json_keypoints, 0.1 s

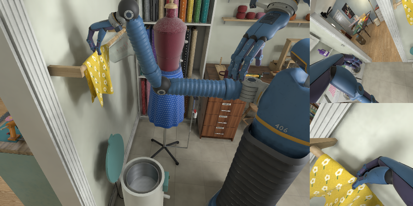R 747 -673 1474, 22 -22 -95, 67 -68 31, 1, tips 15 28 145, 22 44 141, 6 45 142, -10 54 137. L 531 -82 1536, 0 0 -100, -100 0 0, 116, tips 15 27 139, 23 -111 142, 6 -111 142, -11 -111 137. Camera 1048 139 1755, -51 -64 -57, -79 62 0
{"right": {"points": [720.6, -646.0, 1587.9, 739.6, -665.3, 1470.6, 753.7, -679.7, 1477.1], "thumb": [14.6, 28.4, 144.9], "index": [22.2, 44.2, 141.3], "middle": [5.5, 45.1, 141.6], "ring": [-10.3, 53.7, 137.4]}, "left": {"points": [530.8, -82.4, 1655.6, 462.5, -82.3, 1535.7, 598.7, -82.2, 1535.5], "thumb": [15.1, 26.8, 138.8], "index": [23.1, -110.9, 142.1], "middle": [6.0, -110.8, 142.1], "ring": [-10.5, -111.5, 137.5]}}

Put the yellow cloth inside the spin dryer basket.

{"right": {"points": [719.8, -644.6, 1592.4, 739.1, -664.3, 1475.2, 752.4, -677.8, 1481.4], "thumb": [15.6, 37.4, 144.9], "index": [21.2, 38.2, 139.3], "middle": [5.5, 41.1, 140.6], "ring": [-10.3, 52.8, 137.3]}, "left": {"points": [530.5, -82.1, 1655.8, 462.2, -81.9, 1536.0, 598.4, -81.8, 1535.7]}}
